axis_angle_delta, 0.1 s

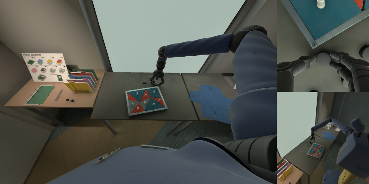R 788 -281 22, 0 0 -100, 50 87 0, 39, tips 0 -32 176, 15 29 178, -15 29 178. Base. Camera 132 -14 767, 60 -6 -80, -11 -99 0

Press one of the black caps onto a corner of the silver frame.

position: 0.0 0.0 0.0; gripper: 3.2; thumb: 0.0 0.4 0.0; index: 0.0 -0.5 0.0; middle: 0.0 -0.4 0.0
base: 0.0 0.0 0.0
